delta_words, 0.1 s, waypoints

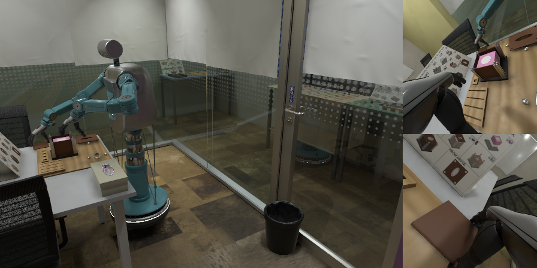R -1185 752 1954, 1 100 -1, -83 0 -55, 96, tips 15 -10 123, 21 103 125, 4 104 125. L -759 566 1585, 0 100 0, 96 0 -28, 96, tips 15 29 113, 22 -122 114, 4 -123 115. Base. Camera 1517, -1 34 94, 100 2 0

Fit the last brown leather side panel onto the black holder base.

R up 1 close 2t500507502i500497501m500500500 L right 0t499499501i500499500m500500500 B500500500
